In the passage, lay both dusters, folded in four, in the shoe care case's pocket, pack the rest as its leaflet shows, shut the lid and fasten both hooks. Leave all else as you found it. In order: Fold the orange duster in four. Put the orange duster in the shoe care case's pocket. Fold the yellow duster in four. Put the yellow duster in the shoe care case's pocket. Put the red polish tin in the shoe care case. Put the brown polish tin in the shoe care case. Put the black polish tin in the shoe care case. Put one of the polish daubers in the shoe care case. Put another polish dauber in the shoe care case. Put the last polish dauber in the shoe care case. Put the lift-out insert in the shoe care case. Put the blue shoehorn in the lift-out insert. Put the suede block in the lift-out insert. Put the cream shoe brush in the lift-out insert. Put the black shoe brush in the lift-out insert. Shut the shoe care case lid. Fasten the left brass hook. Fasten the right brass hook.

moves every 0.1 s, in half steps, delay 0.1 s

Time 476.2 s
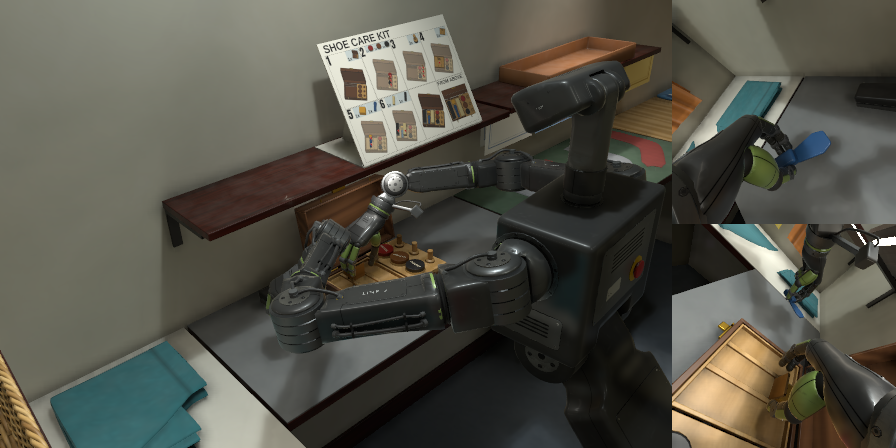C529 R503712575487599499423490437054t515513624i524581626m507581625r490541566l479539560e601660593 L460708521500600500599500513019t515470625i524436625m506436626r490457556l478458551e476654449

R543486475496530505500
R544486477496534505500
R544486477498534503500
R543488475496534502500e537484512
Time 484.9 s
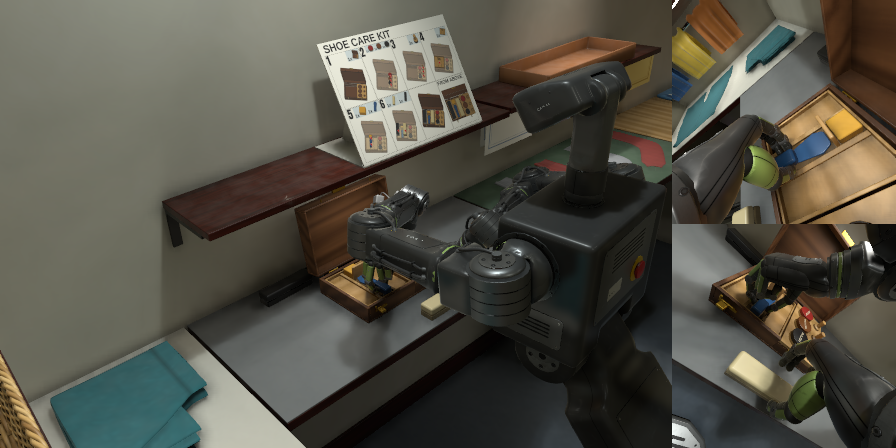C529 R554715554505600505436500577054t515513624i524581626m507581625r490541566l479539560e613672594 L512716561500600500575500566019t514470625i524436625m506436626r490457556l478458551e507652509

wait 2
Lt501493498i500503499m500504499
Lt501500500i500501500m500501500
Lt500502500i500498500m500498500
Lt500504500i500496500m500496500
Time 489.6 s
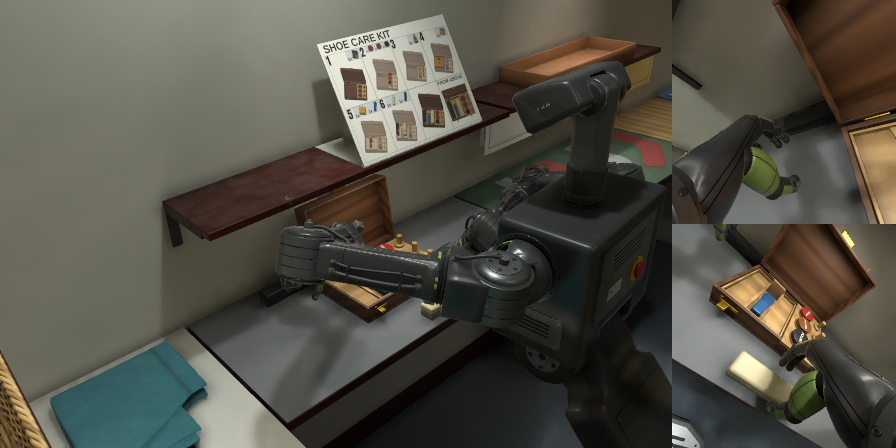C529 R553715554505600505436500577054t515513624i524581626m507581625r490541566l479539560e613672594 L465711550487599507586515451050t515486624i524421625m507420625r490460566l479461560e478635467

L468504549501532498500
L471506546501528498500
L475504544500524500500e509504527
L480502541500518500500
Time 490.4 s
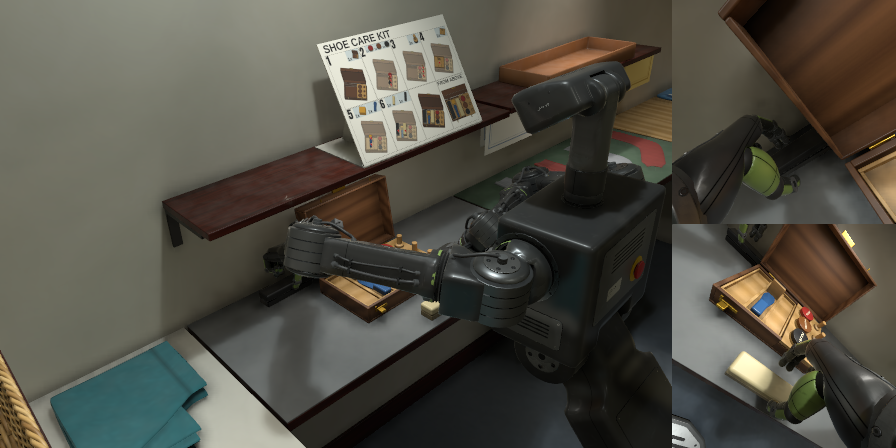C529 R553715554505600505436500577054t515513624i524581626m507581625r490541566l479539560e613672594 L454714569492599509566512426050t515486624i524421625m507420625r490460566l479461560e481638476

L497500513
hold
hold
L501498498
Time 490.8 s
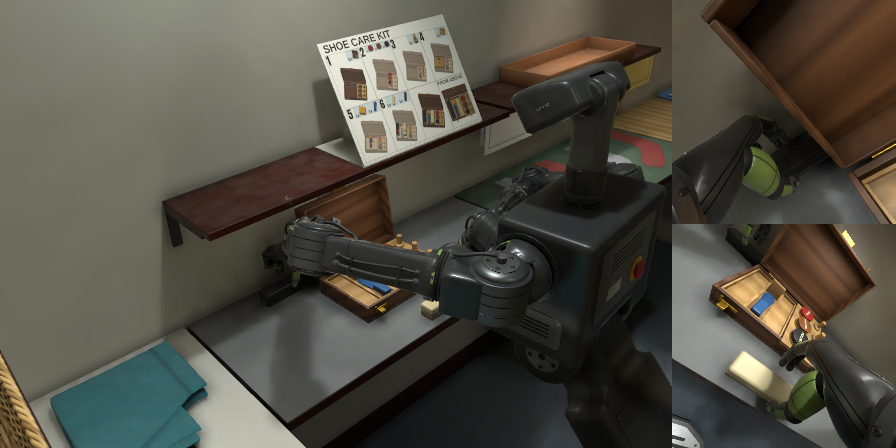C529 R553715554505600505436500577054t515513624i524581626m507581625r490541566l479539560e613672594 L453715572492599509564512424050t515486624i524421625m507420625r490460566l479461560e482639479

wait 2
R500500497
R498502493502500501500
R493506489505500504500
R490508487506500505500
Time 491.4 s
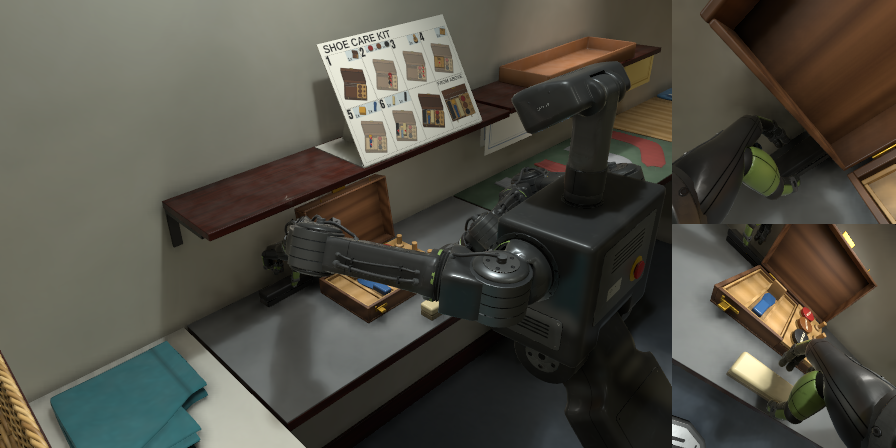C529 R553715554504600506436499577054t515513624i524581626m507581625r490541566l479539560e612672593 L453715572492599509564512424050t515486624i524421625m507420625r490460566l479461560e482639479

R491508485506500505500
R493510489
R497512495
R500512497
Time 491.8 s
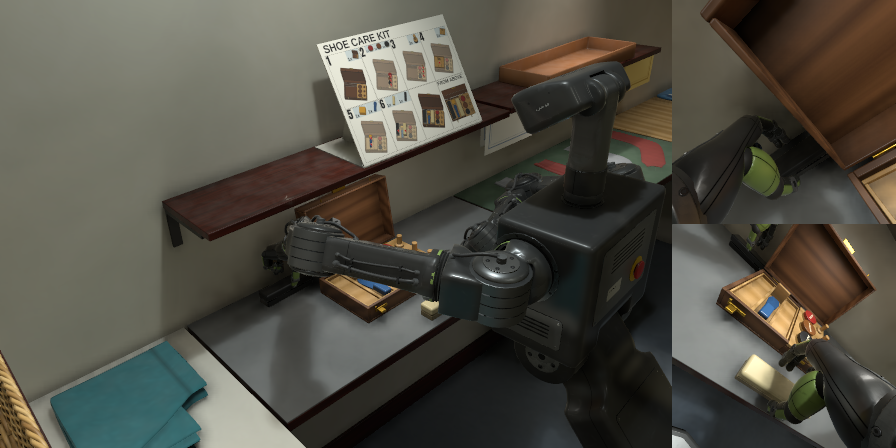C529 R550718551502600509436494577054t515513624i524581626m507581625r490541566l479539560e608675591 L453715572492599509564512424050t515486624i524421625m507420625r490460566l479461560e483639479

R501512498
R501510498
R501506498
R500504497
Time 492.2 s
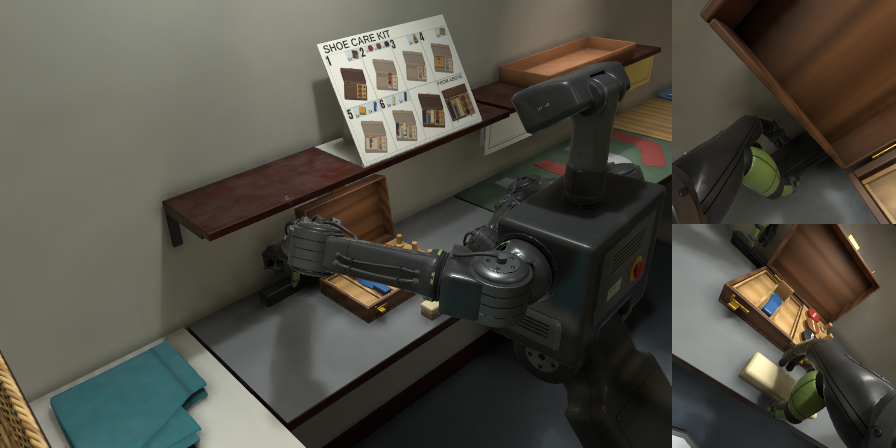C529 R550721551502600509436494577054t515513624i524581626m507581625r490541566l479539560e609676591 L453715572492599509564512424050t515486624i524421625m507420625r490460566l479461560e482639479

hold
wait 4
R500498500
hold
hold
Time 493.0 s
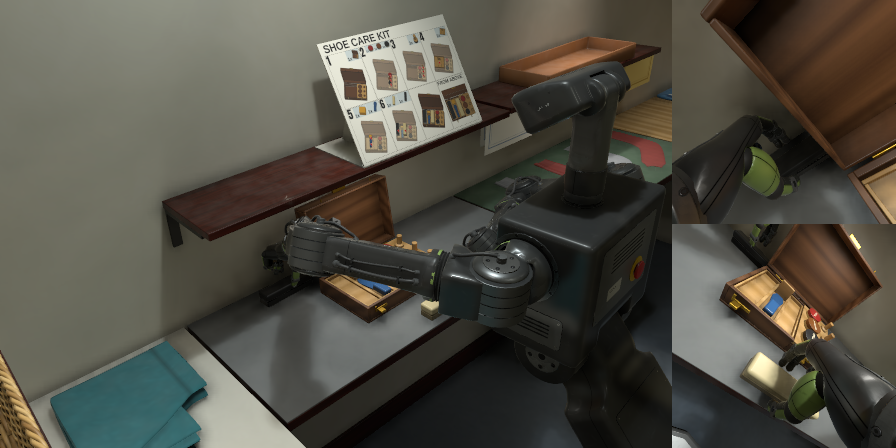C529 R550721551502600509436494577054t515513624i524581626m507581625r490541566l479539560e609677590 L453715572492599509564512424050t515486624i524421625m507420625r490460566l479461560e482639479

hold
Rt500505500i500495500m500495500
R504496498
Rt500505500i500494500m500495500
Rt500504500i500494500m500495500
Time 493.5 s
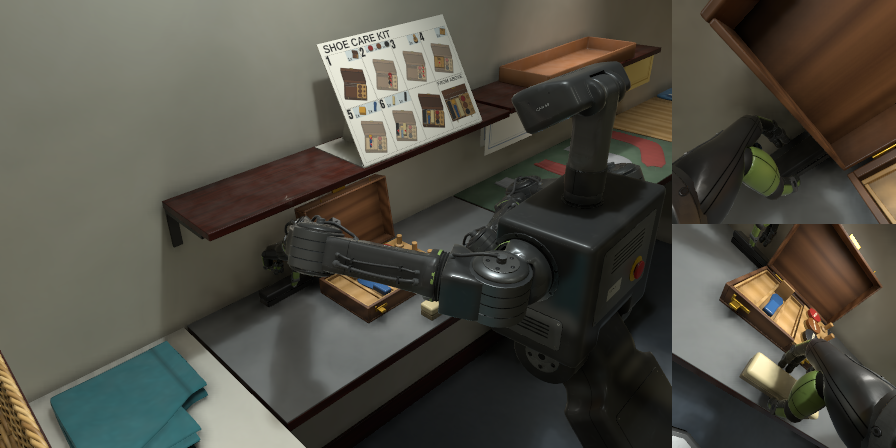C529 R550721551502600509436494577045t515517624i524577626m507577625r490541566l479539560e609677590 L453715572492599509564512424050t515486624i524421625m507420625r490460566l479461560e482639479

Rt500504500i500494500m500495500
Rt500504500i500493499m500495500
Rt500501500i500498499m500495500
Rt500504499i499497499m500499499
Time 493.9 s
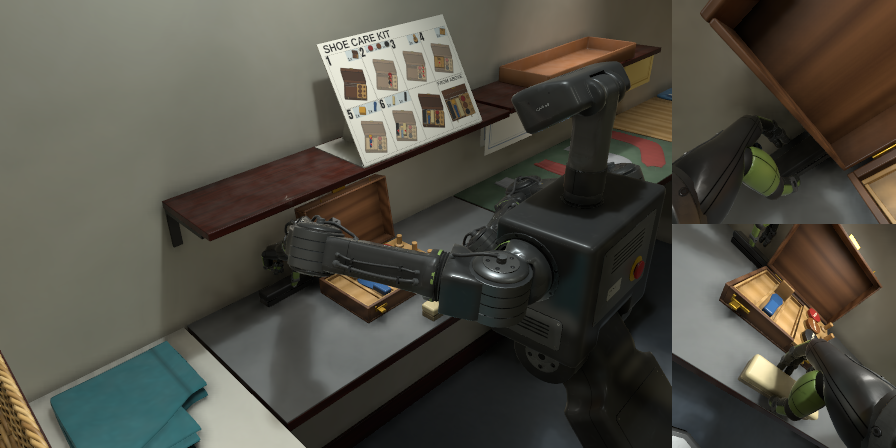C529 R550721551502600509436494577037t515519625i524571626m507572625r490541566l479539560e609677590 L453715572492599509564512424050t515486624i524421625m507420625r490460566l479461560e482639479

Rt501513498i499494499m499496499r500500498l500500498
Rt501520495i499490498m499493497r500500497l501500497
R501498498t502520495i499489498m500492497r500500497
Rt502520495i499488497m500490497r500500497l501501497
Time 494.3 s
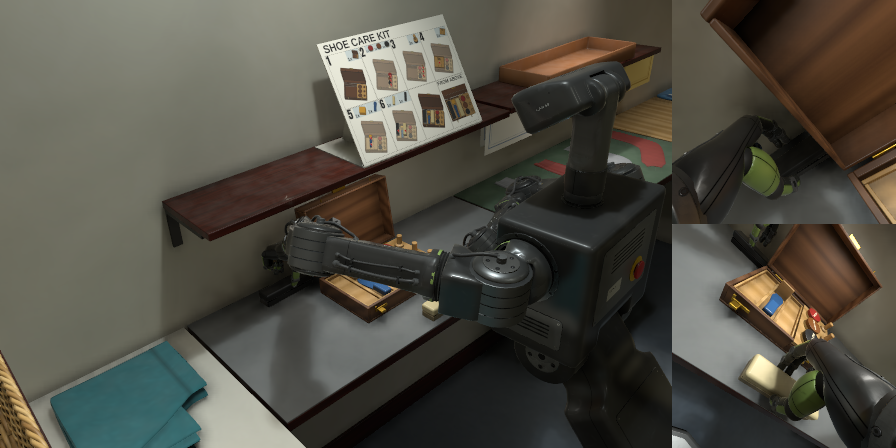C529 R550721551502600509436494577035t515521624i524571625m506572625r490541563l479539557e609677590 L453715572492599509564512424050t515486624i524421625m507420625r490460566l479461560e482639479

Rr500500497
R501496498r500500497l500500498
R501494498r500500497l500500498
R501492498
R501490498r500501497l500501498
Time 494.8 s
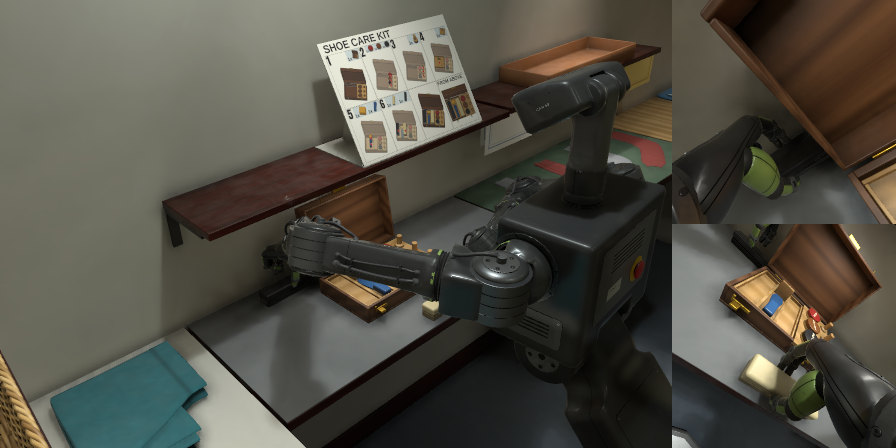C529 R550721551502600509436494577035t515521624i524570625m506571625r490540560l479540554e608677590 L453715572492599509564512424050t515486624i524421625m507420625r490460566l479461560e482639479

R501486498502500501500
R502484501
R502480501r499501499l500501499e496486505
R501478498e495486506
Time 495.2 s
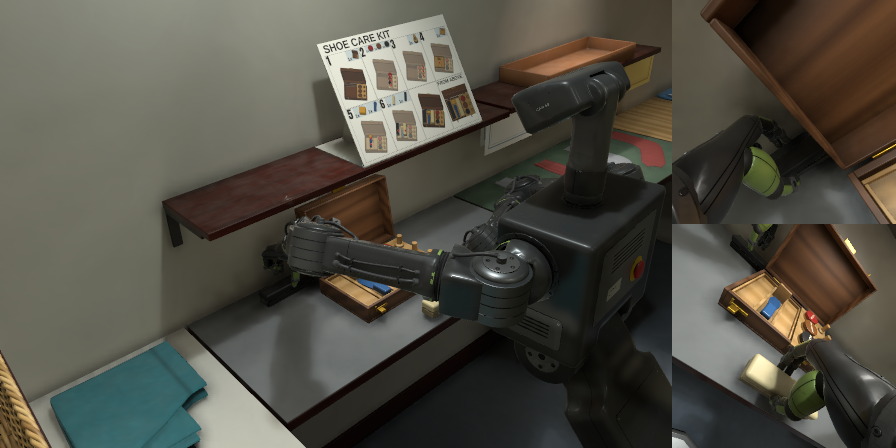C529 R550718551501600510436494577035t515521624i524570625m506571625r490541557l479541552e608676591 L453715572492599509564512424050t515486624i524421625m507420625r490460566l479461560e482639479

R501480498e496492502
R501486498e498494503
R501492498
hold
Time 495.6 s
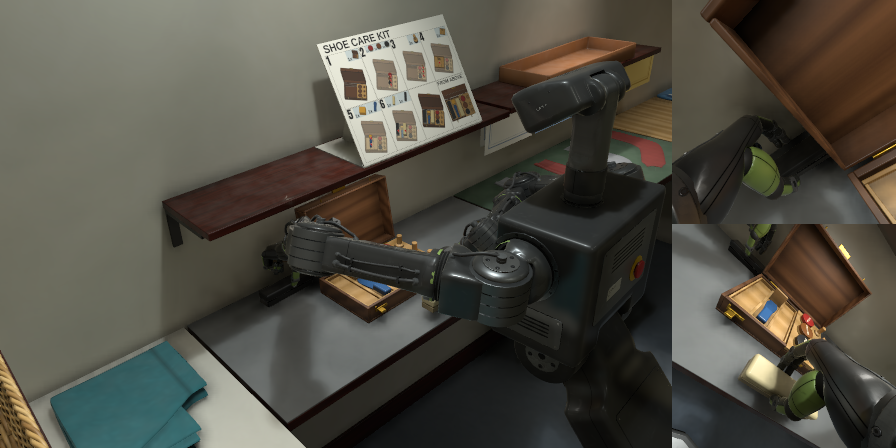C529 R550715551501600509436494577035t515521624i524570625m506571625r490542556l478541551e607673591 L453715572492599509564512424050t515486624i524421625m507420625r490460566l479461560e483639479

hold
R500492500502496501500
R498482499502490501500
R497470498503484502500
